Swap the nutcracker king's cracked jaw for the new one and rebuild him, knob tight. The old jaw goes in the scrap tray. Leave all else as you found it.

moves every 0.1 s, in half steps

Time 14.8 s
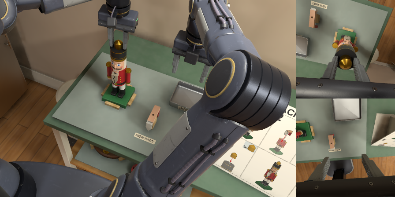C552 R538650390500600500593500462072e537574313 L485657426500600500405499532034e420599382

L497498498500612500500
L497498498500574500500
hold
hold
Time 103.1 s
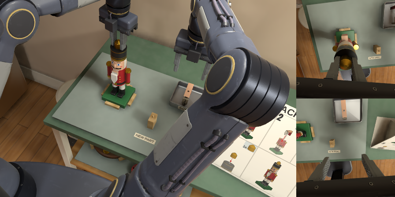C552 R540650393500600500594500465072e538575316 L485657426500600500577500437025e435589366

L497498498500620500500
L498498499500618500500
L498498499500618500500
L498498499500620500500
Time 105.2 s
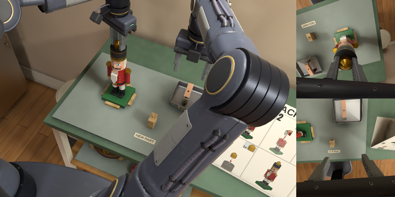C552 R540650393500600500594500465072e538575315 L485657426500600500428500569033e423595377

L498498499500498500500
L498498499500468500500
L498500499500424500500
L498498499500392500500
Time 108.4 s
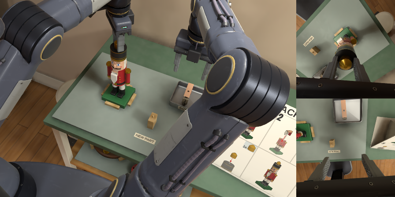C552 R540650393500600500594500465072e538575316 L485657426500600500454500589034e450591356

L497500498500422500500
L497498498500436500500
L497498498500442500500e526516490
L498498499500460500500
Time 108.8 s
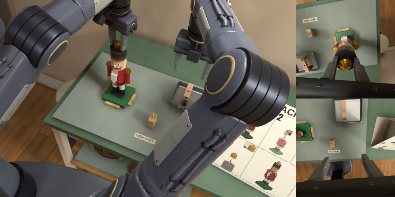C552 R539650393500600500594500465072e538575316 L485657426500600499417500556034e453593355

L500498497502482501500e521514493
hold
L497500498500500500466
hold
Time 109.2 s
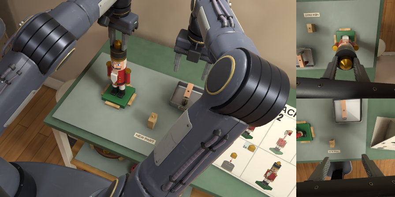C552 R540650393500600500594500465072e538575316 L485657426499600500413500549034e456594353

hold
hold
hold
hold
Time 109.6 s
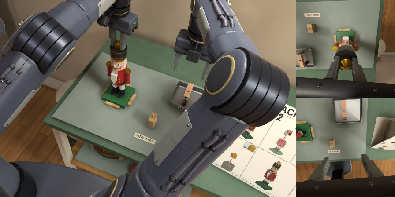C552 R540650393500600500594500465072e538575316 L485657426500600500413500549025e456594354

L498498499500504500500
L498498499500538500500
L497498498501582498500
L496498499501610498500
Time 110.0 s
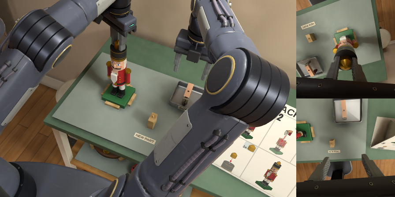C552 R540650393500600500594500465072e538575316 L485657426500600500437500577025e454593354

L497498500500616500500
L497498500500616500500
L496498499500616500500
L497498498500616500500e484494511
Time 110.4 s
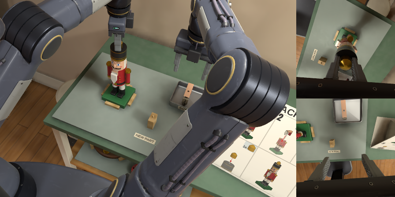C552 R540650393500600500594500465072e538575316 L485657426500600500513500599025e449591356

L497498498500618500500
L498498499500620500500
L497498500498616499500
L498498499498616499500
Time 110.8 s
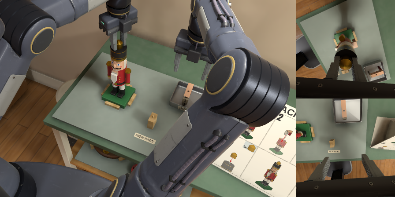C552 R540650393500600500594500465072e538575316 L485657426500600500582500557025e445589359

L497498498500620500500
L497498498500618500500
L497498498500616500500
L497498498500616500500e486502515
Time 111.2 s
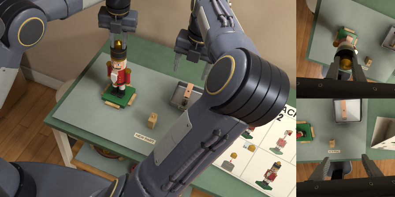C552 R540650393500600500594500465072e538575316 L485658426500600501598500478025e441588362

L497498498500618500500
L498498499499618502500
L497498500499618502500
L498498499500618500500
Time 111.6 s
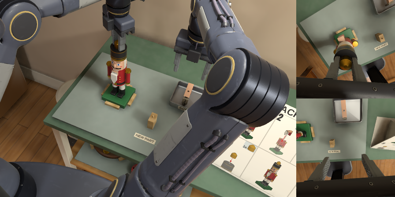C552 R540650393500600500594500465072e538575316 L485658426500600500550500414025e437589365

L497498498500616500500
L497498498500620500500
L497498498500618500500
L497498498500618500500
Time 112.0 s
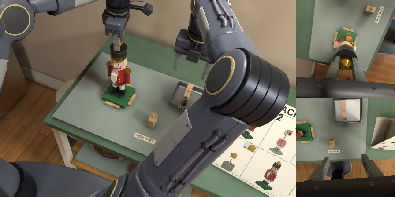C552 R540650393500600500594500465072e538575316 L485658426500600500469500405025e433589368

L497498498500616500500
L497498498500616500500
L498498499500620500500e489506514
L498498499500620500500
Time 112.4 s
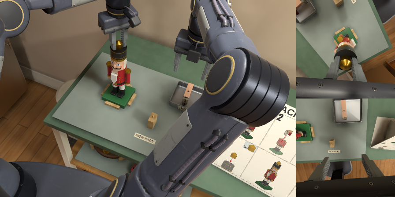C552 R539650393500600500594500465072e538575316 L485658426500600500409500458025e430590371

L498498499500616500500
L497498498500616500500
L497498498500616500500
L497498498500590500500
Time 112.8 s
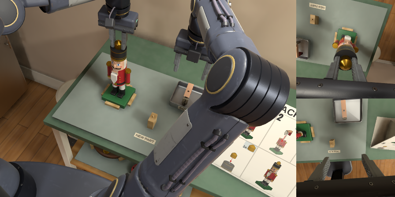C552 R540650393500600500594500465072e538575316 L485658426500600500407500537025e427592374

L497498498499560502500
L498498499500538500500
L498498499500532500500
L498498499500530500500
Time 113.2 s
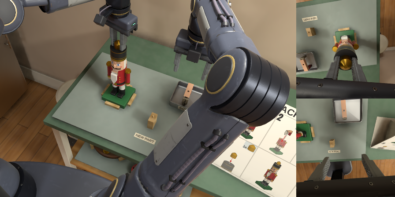C552 R539650393500600500594500465072e538575316 L485658426500600500420500560025e426593375

L497500498500530500500e489514517
L498500496500532500500e471534538
L497498498500530500500e461552553
L497498500498518499500
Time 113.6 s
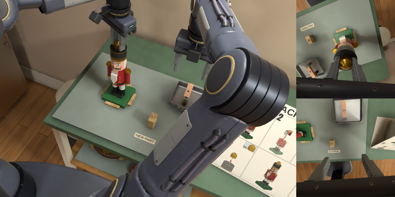C552 R539650393500600500594500465072e538575316 L485658426499600500434499575025e421598381

Le488522519
hold
hold
L497498498498502499517
hold
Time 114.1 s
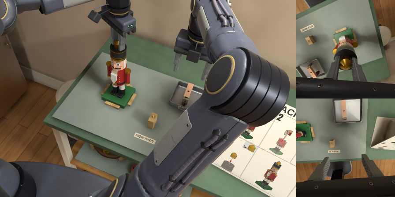C552 R540650393500600500594500465072e538575316 L485658426499600500435499576025e419601383

hold
hold
hold
L500498497
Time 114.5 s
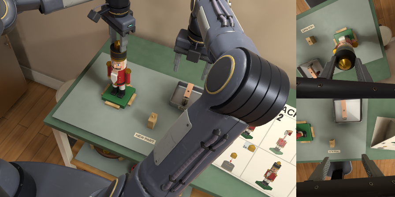C552 R539650393500600500594500465072e538575316 L485658426500600500435500576042e419601383

L500496497501500498518
L500486497
L497472498e502504504
L497450498e506508505
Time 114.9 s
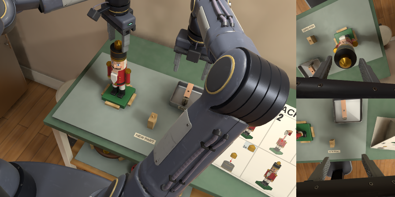C552 R539650393500600500594500465072e538575316 L485655426500600500435500576060e419600383

L493434502500498500500e508512506
L481442505500490500500e500502503
L461460511500482500500e484494501
L440478519500472500500e464488500
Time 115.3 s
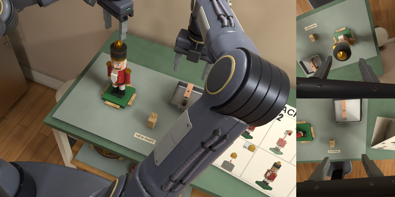C552 R540650393500600500594500465072e538575316 L481644428500600500430500572060e418600384

L429486523500466500500e453488502
L421492527500462500500e449490501
L419492526500462500500
L422494526500462500500
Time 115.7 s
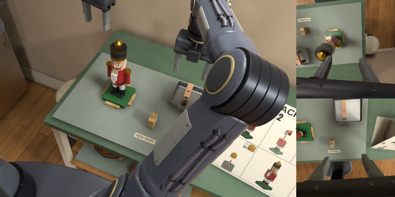C552 R539650393500600500594500465072e538575316 L466642433500600500414500552060e407598383

L429492523500466500500
L445494518500474500500
L464496510500484500500
L484498505500492500500
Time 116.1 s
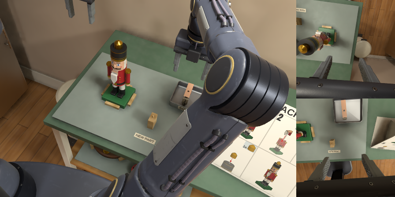C552 R539650393500600500594500465072e538575315 L455641437501600500406501534060e401596382

hold
hold
hold
L498498496
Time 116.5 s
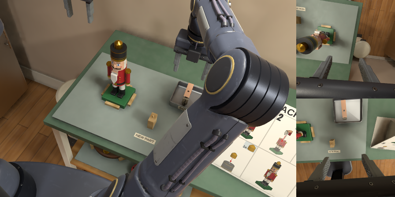C552 R539650393500600500594500465072e538575316 L454641438500600500406500533060e400596382

hold
hold
hold
hold
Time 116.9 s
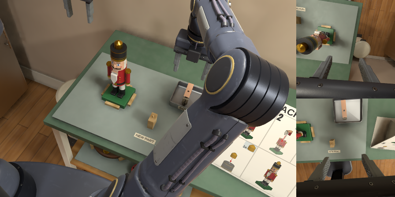C552 R539650393500600500594500465072e538575316 L454641437500600500406500533060e400596382

hold
hold
hold
hold
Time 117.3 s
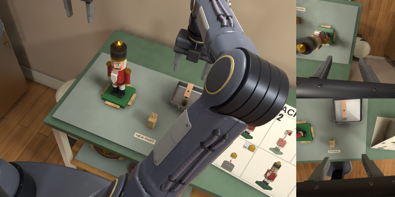C552 R539650393500600500594500465072e538575316 L454641437500600500406500533060e400596382

done
